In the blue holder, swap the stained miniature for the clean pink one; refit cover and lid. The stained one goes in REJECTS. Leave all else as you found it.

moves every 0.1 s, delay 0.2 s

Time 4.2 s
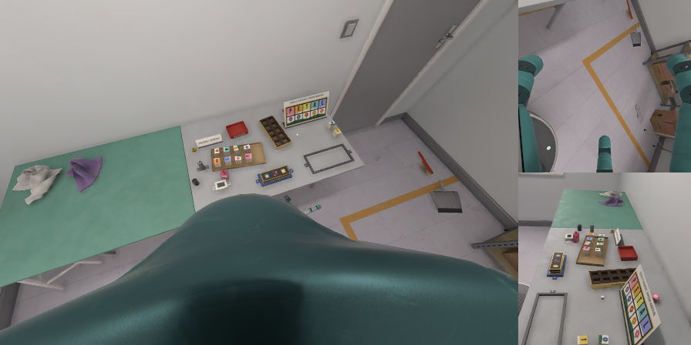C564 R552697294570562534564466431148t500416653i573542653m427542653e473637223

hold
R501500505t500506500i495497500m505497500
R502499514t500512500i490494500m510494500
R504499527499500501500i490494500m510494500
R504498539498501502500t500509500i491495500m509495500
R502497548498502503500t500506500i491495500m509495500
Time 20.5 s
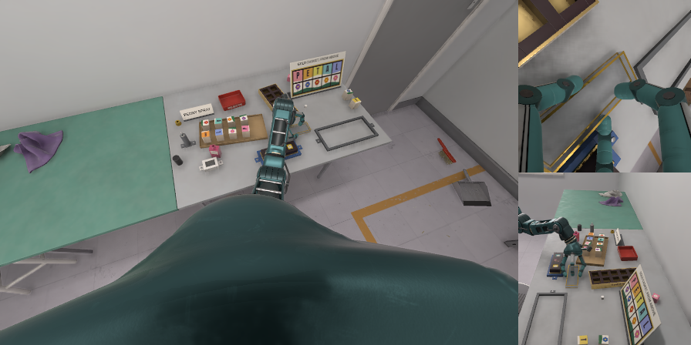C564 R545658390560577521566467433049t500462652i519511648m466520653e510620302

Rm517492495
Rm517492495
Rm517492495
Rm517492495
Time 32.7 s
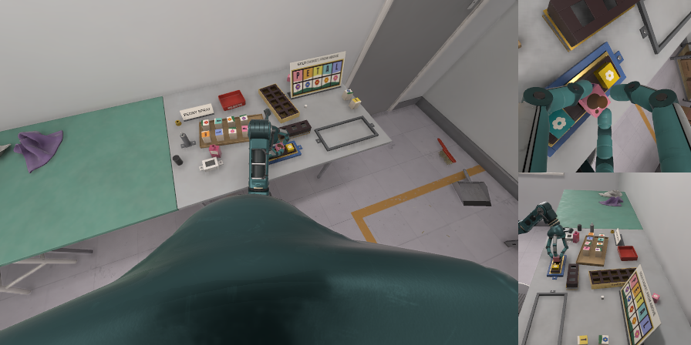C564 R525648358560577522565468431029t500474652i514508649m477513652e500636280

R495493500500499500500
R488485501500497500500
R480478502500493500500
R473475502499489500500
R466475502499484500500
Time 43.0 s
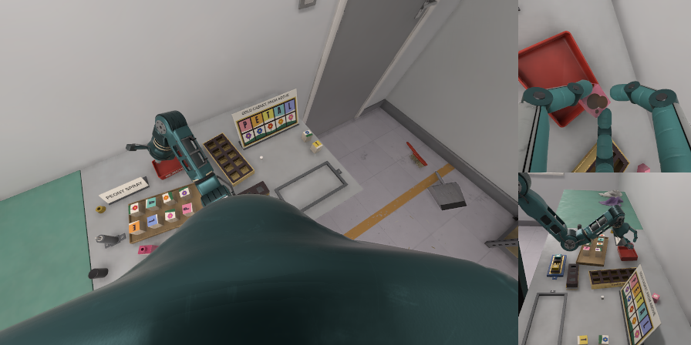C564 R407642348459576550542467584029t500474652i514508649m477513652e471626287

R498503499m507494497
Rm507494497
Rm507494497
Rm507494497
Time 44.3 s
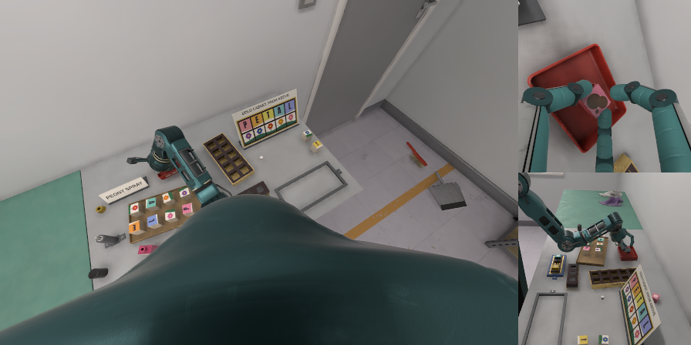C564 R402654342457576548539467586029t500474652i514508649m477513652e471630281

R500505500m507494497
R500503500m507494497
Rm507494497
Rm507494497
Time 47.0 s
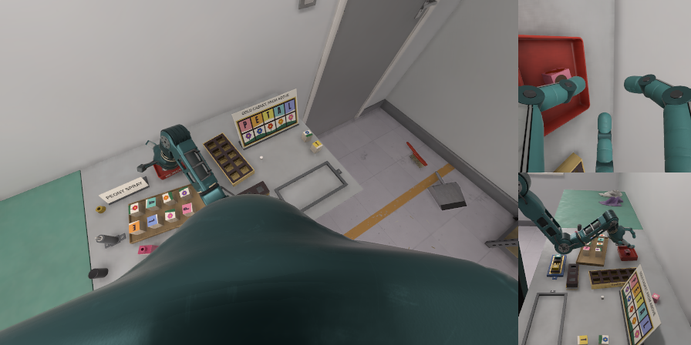C564 R405642346439556556509434575053t500465653i530518653m470517652e475632280

R506495507515487496500
R506495507515487496500
R507495507514486495500
R507496508514486495500
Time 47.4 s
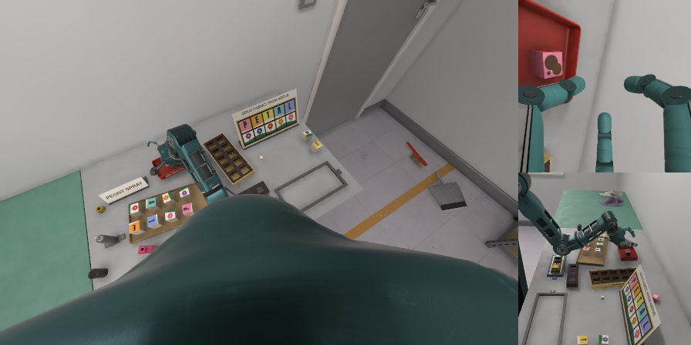C564 R407640348431547555492419559053t500465653i530518653m470517652e477632280

R507496508514486494500
R507497508514487494500
R507496508514487493500
R507497509514486493500
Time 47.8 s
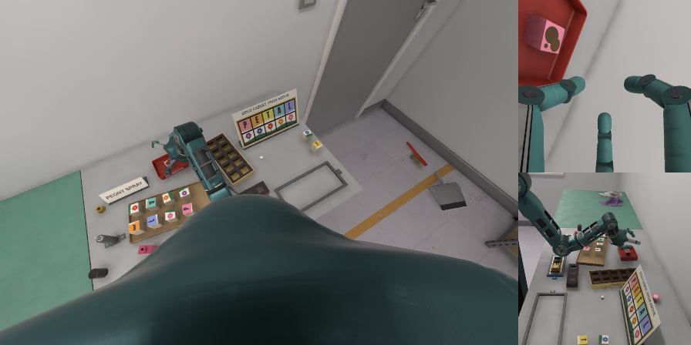C564 R410638351423542549475411538053t500465653i530518653m470517652e478632281

R508497509513486492500
R508498509513487492500
R507498509513487491500
R508498509512487491500
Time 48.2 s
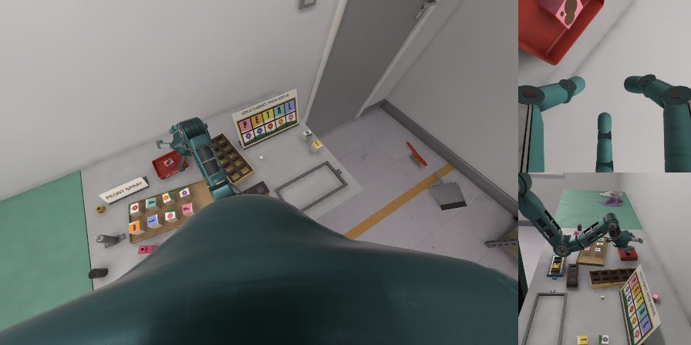C564 R413637355419542541461409514053t500465653i530518653m470517652e479631284

R508497509512487490500
R508498509512487490500
R507499509511486489500
R508499510511487489500
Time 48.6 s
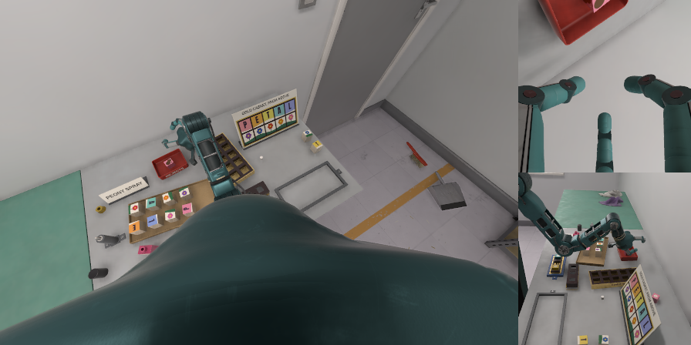C564 R416636358418546533449415490053t500465653i530518653m470517652e479629287

R508498510511487489500
R508499510511487488500
R508498510510487488500
R508499510510487487500
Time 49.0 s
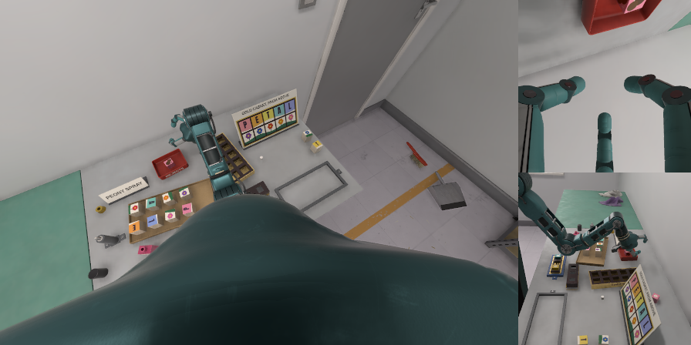C564 R419636362420554525441427466053t500465653i530518653m470517652e478626291

R508499510509487487500
R508499510509488487500
R508498511509488487500
R508499510508488486500
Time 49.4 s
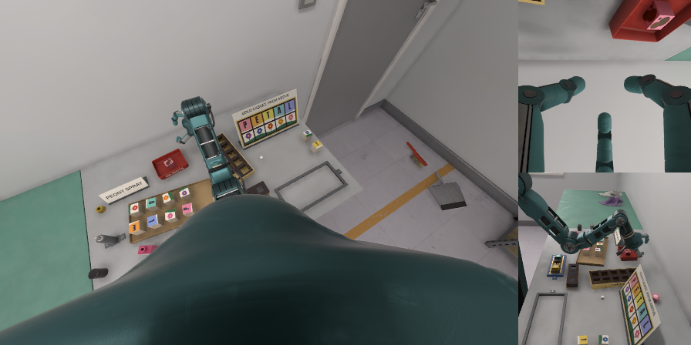C564 R423636366426565519437444446053t500465653i530518653m470517652e477623295

R508499510508488485500
R508499510507488485500
R508499511507487485500
R509499512506488485500
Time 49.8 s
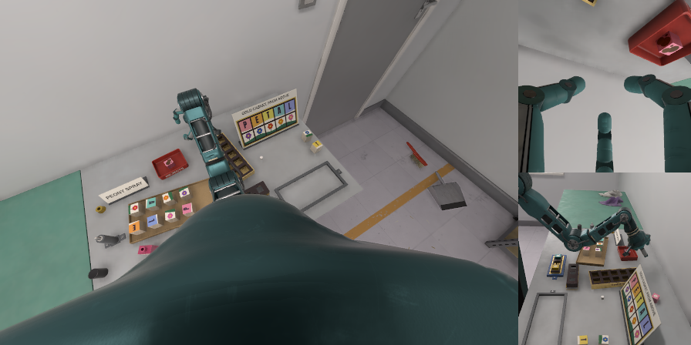C564 R426636370438577515439464429053t500465653i530518653m470517652e475619299

R509499512506488485500
R509498512506488485500
R510499512506488484500
R510499513505489484500
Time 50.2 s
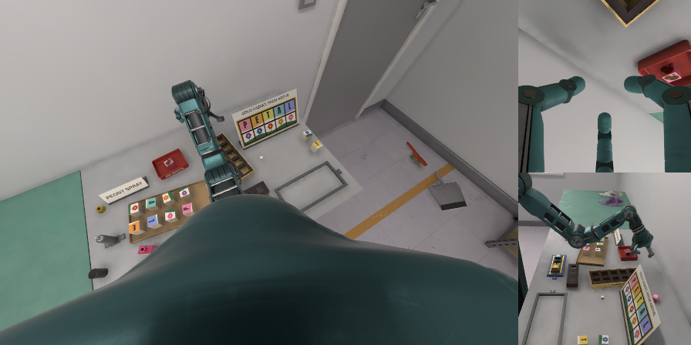C564 R430636375451586512446481418053t500465653i530518653m470517652e473616301

R511500513505489484500
R511499514504489484500
R512500514504489483500
R513500515504489483500
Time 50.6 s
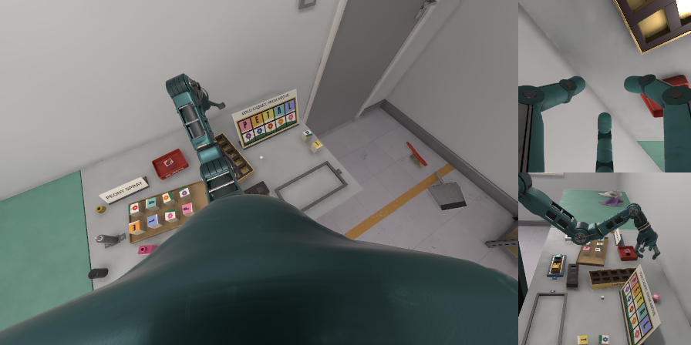C564 R435636381472595513460500408053t500465653i530518653m470517652e470611305

R515502515503489483500
R522503520502490485500
R531505527502492487500
R539507531502495492500
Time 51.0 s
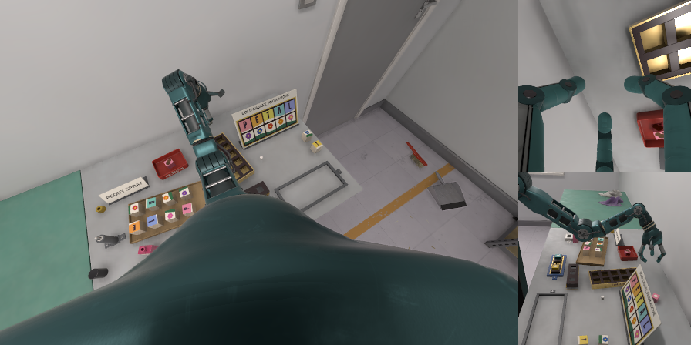C564 R442636387493599514477512403053t500465653i530518653m470517652e469606308

R545511532501498496500
R546513529
R543514523
R536513517
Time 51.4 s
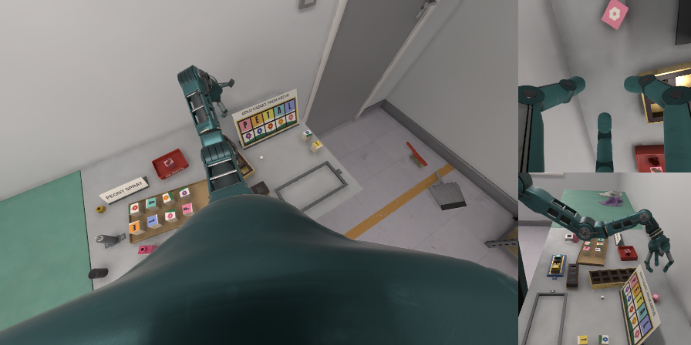C564 R458640400503599515484515402053t500465653i530518653m470517652e476602314

R529513512
R522510508
R515507505
R509504502
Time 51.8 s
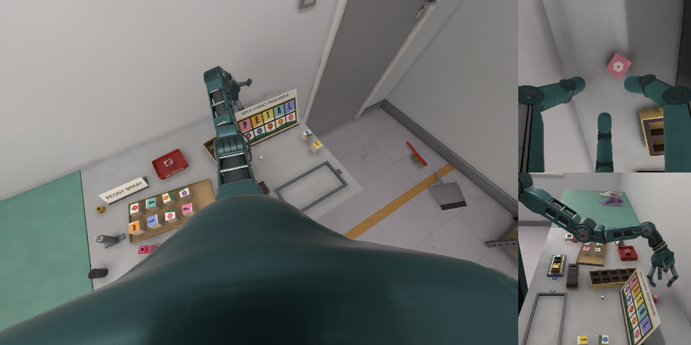C564 R472645406503599515484515402053t500465653i530518653m470517652e483600317

R503502501
hold
hold
R500501500
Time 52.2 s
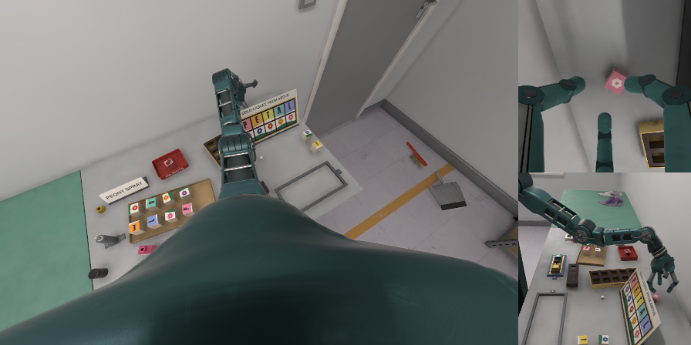C564 R476647407503599516484516403053t500465653i530518653m470517652e485600317

R501507500
R503515500500499500500
R503520501500498500500
R503521501
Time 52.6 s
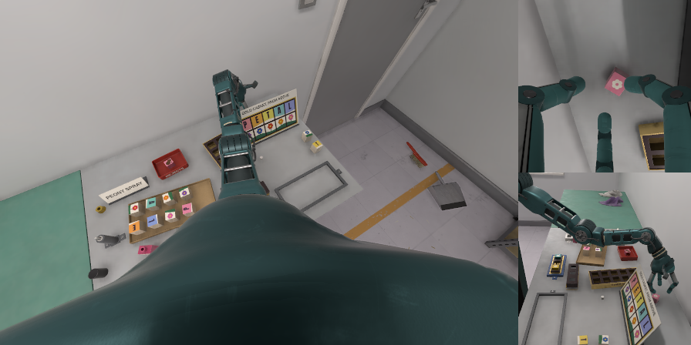C564 R476649407503599515484516403053t500465653i530518653m470517652e485601317

R502519500500499500500
R501516500
R500511500
R500506500
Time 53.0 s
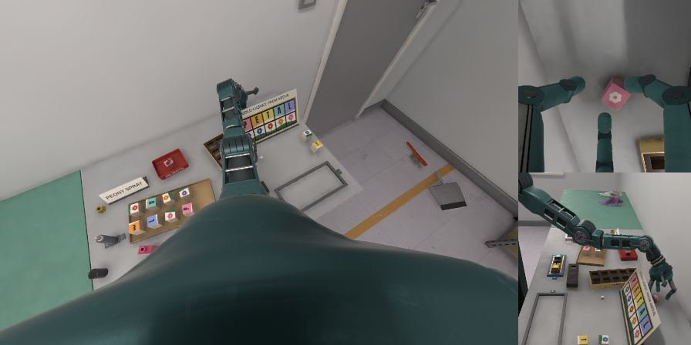C564 R477658408502599515486515402053t500465653i530518653m470517652e486601317

hold
R500501500
hold
hold
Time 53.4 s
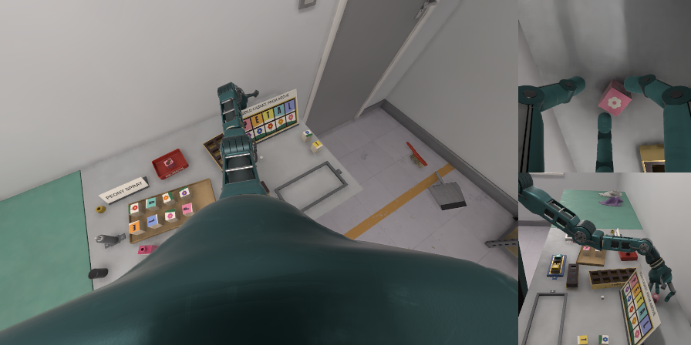C564 R477659408502599516486516402053t500465653i530518653m470517652e486601317

Ri498499501m502499501
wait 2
Ri498499501m502499501
Ri498499501m502499501
hold
Ri497498500m503498500
Ri496498500m503498500
Ri496498499m503498500
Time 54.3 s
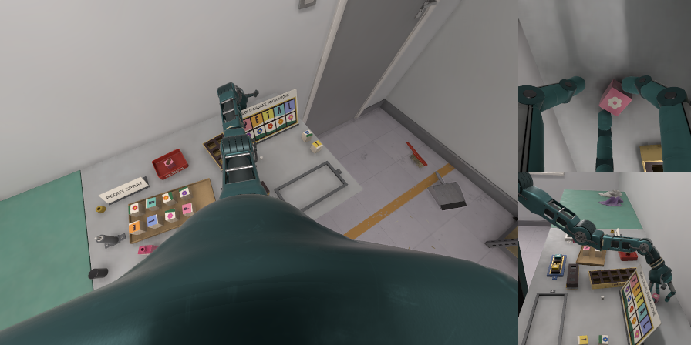C564 R477659408502599516486516402049t500465653i528516654m473516654e486601317

Ri496498499m503498500
Ri496498499m504498499
Rm504498499
R500499500i496498499m505497498
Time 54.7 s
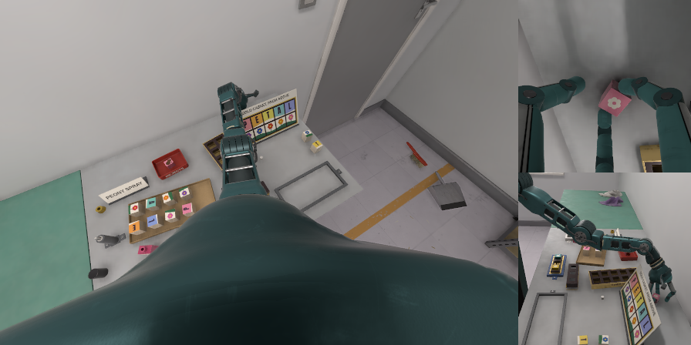C564 R477659408502599516486516402043t500465653i524514654m476514654e486601317

R499493501
R497485502m504498499
R490474501
R480468497
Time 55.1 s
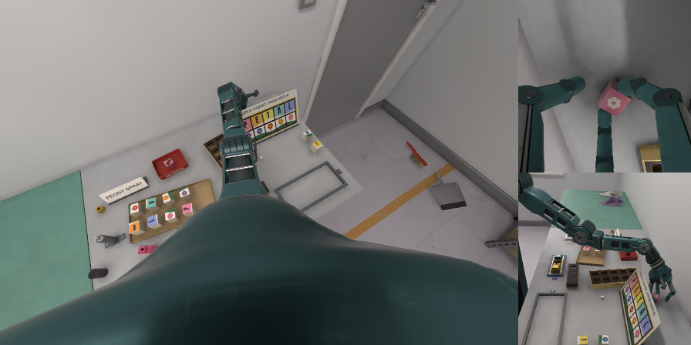C564 R477657408502599516486516402042t500465653i523513654m477513654e485601317

R466470489
R455478481500499500500
R448487475
R447492473499498500500
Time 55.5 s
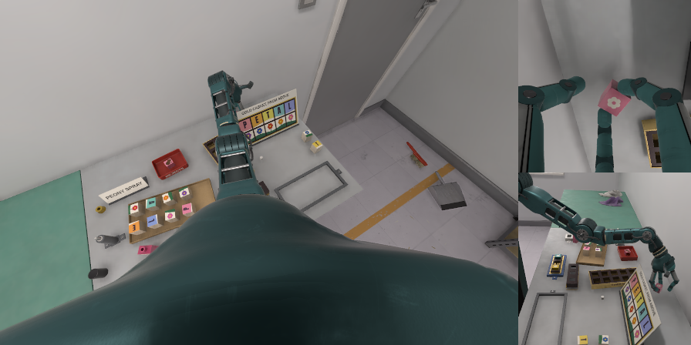C564 R469647406502599516486516402042t500465653i523513654m477513654e481600316

R449495470
R451496467499498500500
R455497462500498500500
R458496458500498500500
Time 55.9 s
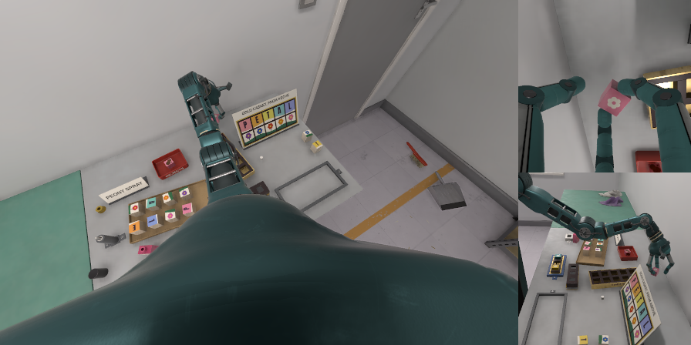C564 R445643394502599515489516402042t500465653i523513654m477513654e468605308

R463497453500498500500
R466496451499498500500
R471498449499498500500
R474498447499498500500
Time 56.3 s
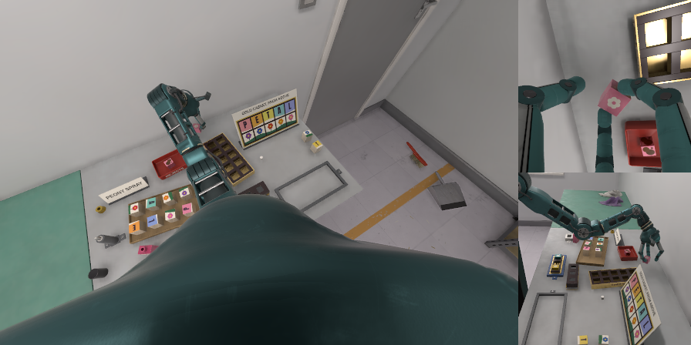C564 R430641378501599516491516402042t500465653i523513654m477513654e462611300

R478498445499498500500
R480498444499498500500
R482498444500498500500
R483499445500498500500
